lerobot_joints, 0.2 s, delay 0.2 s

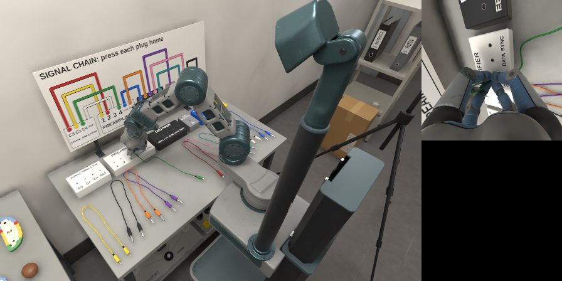R joints 4 -42 29 109 20 23 -96, 641 182 83, 41 -7 -91, -50 82 -29, 3, tips 0 -13 157, 9 0 156, 0 9 156, -14 0 158. Torso joints 588. Base. Camera -167 577 965, 47 -54 -70, -72 -69 6
{"j1.pos": 3.6, "j2.pos": -41.9, "j3.pos": 29.5, "j4.pos": 109.5, "j5.pos": 19.7, "j6.pos": 22.8, "j7.pos": -96.3, "grip.pos": 2, "thumb_x.pos": 0.0, "thumb_y.pos": -13.0, "thumb_z.pos": 156.9, "index_x.pos": 9.4, "index_y.pos": 0.0, "index_z.pos": 156.2, "middle_x.pos": 0.0, "middle_y.pos": 9.3, "middle_z.pos": 155.7, "ring_x.pos": -14.1, "ring_y.pos": 0.0, "ring_z.pos": 158.1, "t1.pos": 587.6, "forward.pos": 0.0, "left.pos": 0.0, "turn_left.pos": 0.0}

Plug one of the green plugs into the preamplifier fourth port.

{"j1.pos": 3.5, "j2.pos": -42.7, "j3.pos": 27.3, "j4.pos": 111.1, "j5.pos": 20.3, "j6.pos": 23.3, "j7.pos": -95.7, "grip.pos": 15, "thumb_x.pos": 0.0, "thumb_y.pos": -21.1, "thumb_z.pos": 157.5, "index_x.pos": 21.5, "index_y.pos": 0.0, "index_z.pos": 157.6, "middle_x.pos": 0.0, "middle_y.pos": 20.9, "middle_z.pos": 157.9, "ring_x.pos": -20.9, "ring_y.pos": 0.0, "ring_z.pos": 157.3, "t1.pos": 587.9, "forward.pos": 0.1, "left.pos": 0.0, "turn_left.pos": 0.0}
